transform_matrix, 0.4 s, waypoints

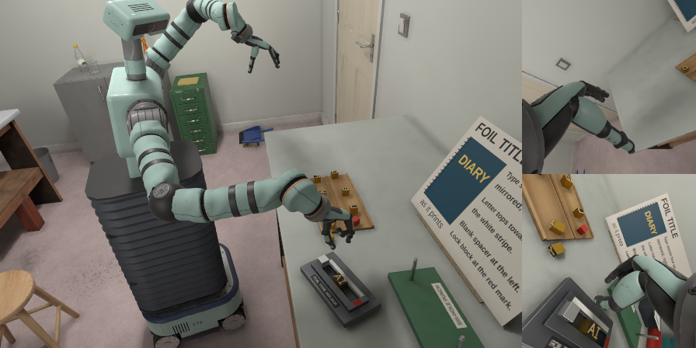R 444 -670 940, 4 -24 -97, 99 11 1, 17, tips 13 18 104, 13 60 105, 5 36 61. L 464 -52 1191, 0 0 -100, -100 0 0, 81, tips 13 10 103, 18 -89 104, 3 -90 105. Base. Camera 150 -1203 1554, 18 81 -56, 95 -28 -10
right matrix: -0.107 0.994 0.037 0.444 0.964 0.113 -0.242 -0.670 -0.245 0.009 -0.970 0.940; gripper: 0.017; thumb: 0.013 0.018 0.104; index: 0.013 0.060 0.105; middle: 0.005 0.036 0.061
left matrix: 0.000 -1.000 -0.002 0.464 -1.000 0.000 0.002 -0.052 -0.002 0.002 -1.000 1.191; gripper: 0.081; thumb: 0.013 0.010 0.103; index: 0.018 -0.089 0.104; middle: 0.003 -0.090 0.105
base: 0.000 0.000 0.000

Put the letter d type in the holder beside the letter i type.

right matrix: -0.046 0.999 0.023 0.507 0.952 0.051 -0.303 -0.532 -0.304 0.008 -0.953 0.949; thumb: 0.013 0.019 0.104; index: 0.013 0.061 0.105; middle: 0.006 0.036 0.062
left matrix: 0.000 -1.000 -0.002 0.465 -1.000 0.000 0.002 -0.053 -0.002 0.002 -1.000 1.191
